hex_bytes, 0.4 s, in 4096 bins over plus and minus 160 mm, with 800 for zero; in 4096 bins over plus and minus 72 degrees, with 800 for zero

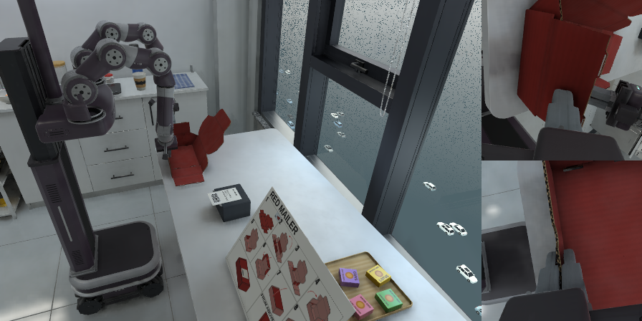R -344 793 1321, -14 87 48, 95 -2 30, 7. L -337 720 1486, 24 71 -66, 24 -70 -67, 0. Base. Camera 838, 0 53 85, 100 -1 0

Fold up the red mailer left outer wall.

804800802800800800FFF5B67F3784800800800FFF800800800
